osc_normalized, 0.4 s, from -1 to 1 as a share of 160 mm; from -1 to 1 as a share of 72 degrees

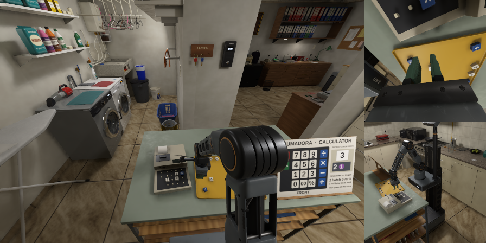R 423 30 72, -1 1 -100, 99 -12 -1, 23. Base. Camera 28 159 702, 82 -7 -57, -9 -100 0

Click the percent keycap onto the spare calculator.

[-0.004, -0.347, -0.173, 0.001, 0.000, -0.043, 0.51, 0.000, 0.000, 0.000]
